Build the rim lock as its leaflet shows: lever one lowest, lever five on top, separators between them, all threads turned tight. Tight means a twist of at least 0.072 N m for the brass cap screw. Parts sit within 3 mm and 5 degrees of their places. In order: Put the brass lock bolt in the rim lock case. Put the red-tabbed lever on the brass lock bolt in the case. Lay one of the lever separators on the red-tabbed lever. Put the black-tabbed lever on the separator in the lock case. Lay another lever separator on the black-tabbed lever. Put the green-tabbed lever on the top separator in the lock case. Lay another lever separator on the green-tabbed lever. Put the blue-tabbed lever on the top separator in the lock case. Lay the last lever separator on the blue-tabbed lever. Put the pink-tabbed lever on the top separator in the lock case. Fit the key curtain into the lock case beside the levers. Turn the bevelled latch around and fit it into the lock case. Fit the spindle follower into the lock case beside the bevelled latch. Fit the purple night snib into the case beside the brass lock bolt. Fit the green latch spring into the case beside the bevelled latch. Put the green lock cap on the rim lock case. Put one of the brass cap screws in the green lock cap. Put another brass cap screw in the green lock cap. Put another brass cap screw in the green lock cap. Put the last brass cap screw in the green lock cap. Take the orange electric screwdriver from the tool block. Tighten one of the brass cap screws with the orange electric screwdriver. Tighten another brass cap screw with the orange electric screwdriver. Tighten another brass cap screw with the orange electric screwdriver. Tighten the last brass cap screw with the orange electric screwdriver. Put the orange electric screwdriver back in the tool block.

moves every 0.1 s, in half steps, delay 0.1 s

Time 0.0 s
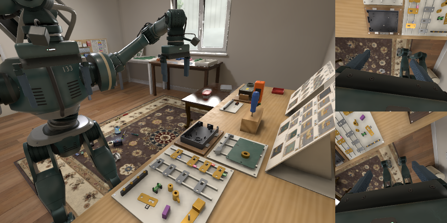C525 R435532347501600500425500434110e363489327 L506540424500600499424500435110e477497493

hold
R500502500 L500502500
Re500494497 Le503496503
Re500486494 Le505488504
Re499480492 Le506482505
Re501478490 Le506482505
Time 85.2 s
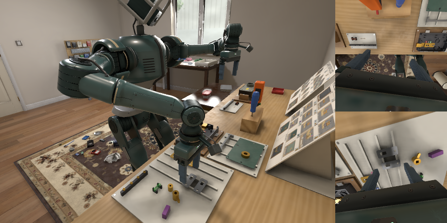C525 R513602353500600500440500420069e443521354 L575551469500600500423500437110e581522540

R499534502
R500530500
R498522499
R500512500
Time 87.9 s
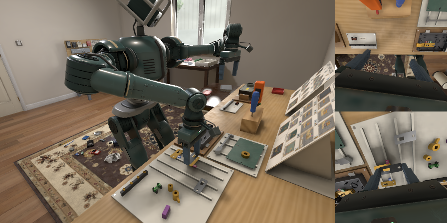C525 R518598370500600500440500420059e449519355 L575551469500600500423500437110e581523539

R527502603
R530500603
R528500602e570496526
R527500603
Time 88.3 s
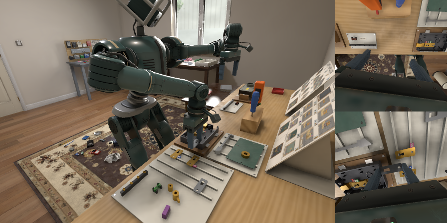C525 R524598392500600500440500420059e461519358 L575551469500600500423500437110e581523539

R527500603
R527502600
R524506585
R519510567
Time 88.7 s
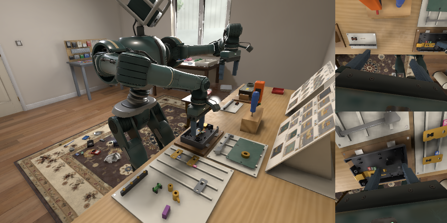C525 R530598414500600500440500420059e477519366 L575551469500600500423500437110e581523539

R512512547
R508510531
R505508515
R503504508
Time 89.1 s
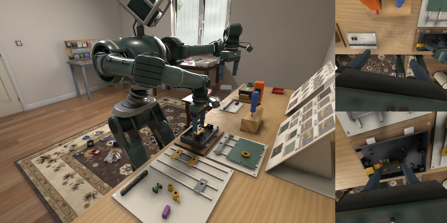C525 R533601425500600501440500420059e485521371 L575551469500600500423500437110e581523539

hold
hold
R500500500
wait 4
R500502500
R499506502
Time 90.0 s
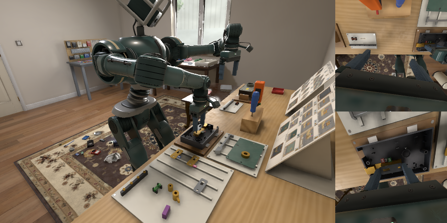C525 R533601426500600501440501420059e486522372 L575551469500600500423500437110e581523539

R499510502
R499510502
R500510500
R500510500
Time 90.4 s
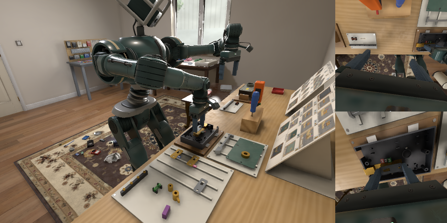C525 R533603426500600501440501420059e486523372 L575551469500600500423500437110e581523539

R500510500
R500510500
R500508500
hold
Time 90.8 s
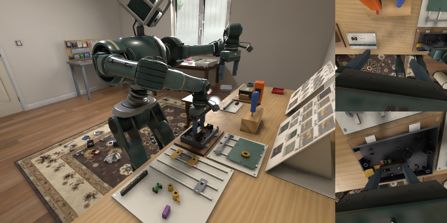C525 R533605426500600501440501420059e486524372 L575551469500600500423500437110e581523539

hold
hold
R500500500500500500510
R500500500500500500506
hold
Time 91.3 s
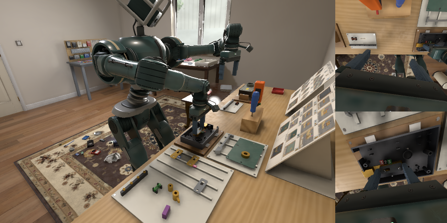C525 R533605426500600501440501420065e486524373 L575551469500600500423500437110e581523539

hold
R500496500
R500490500
R500482500
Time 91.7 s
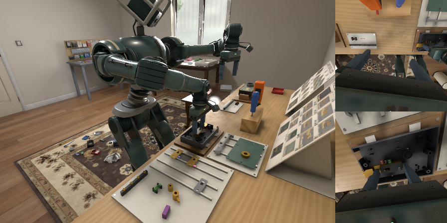C525 R533605426500600501440501420065e486524373 L575551469500600500423500437110e581523539

R500476500
R489470485
R470466458
R453470435e434470453
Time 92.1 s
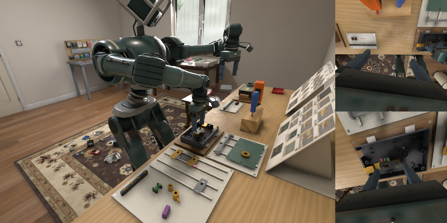C525 R531599424500600501440501420065e485522371 L575551469500600500423500437110e581523539

R445484426500502500500
R444496424500502500504
R442502423499502502500
R445500423
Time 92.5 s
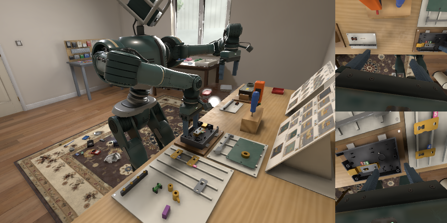C525 R520596409500600501439501421069e469517361 L575551469500600500423500437110e581522540

R445500423
R448508428
R456518441500502500500
R469522457e456506493
